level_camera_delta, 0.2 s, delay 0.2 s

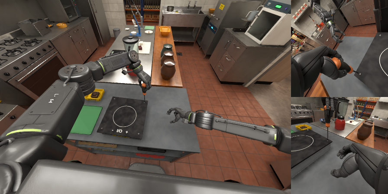R 152 550 273, -52 85 -5, -11 -1 99, 44, tips 13 11 105, 20 68 105, 6 68 105, -8 34 55, -18 33 50. L -9 466 445, 0 100 0, -84 0 54, 25, tips 13 -19 104, 21 -57 105, 5 -58 105, -9 -36 47, -18 -35 43. Base. Head 6 51. Camera 722, 0 78 62, 100 0 0

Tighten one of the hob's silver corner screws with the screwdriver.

R500500500t500500500i500500500r500500499l500500500 L499495500500430500485t501480494i498509498m500510496r500500500l500500500 B500500500
